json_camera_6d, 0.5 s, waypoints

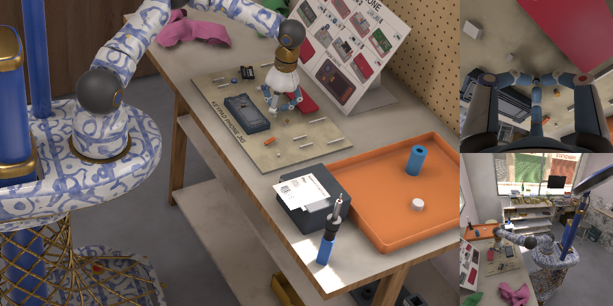R 129 -118 2105, -10 73 68, 64 57 -52, 16, tips 0 -16 133, 14 8 133, -14 8 133. Base. Camera 1351, 10 -73 -68
{"arm": {"position": [0.129, -0.118, 2.105], "rotation": [0.764, -0.377, 0.523, 0.637, 0.571, -0.518], "gripper": 0.016, "thumb": [0.000, -0.016, 0.133], "index": [0.014, 0.008, 0.133], "middle": [-0.014, 0.008, 0.133]}, "base": [0.000, 0.000, 0.000]}

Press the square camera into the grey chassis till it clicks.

{"arm": {"position": [0.129, -0.118, 2.105], "rotation": [0.764, -0.378, 0.523, 0.637, 0.571, -0.518], "gripper": 0.000, "thumb": [0.000, -0.008, 0.133], "index": [0.006, 0.003, 0.133], "middle": [-0.006, 0.003, 0.133]}, "base": [0.000, 0.000, 0.000]}
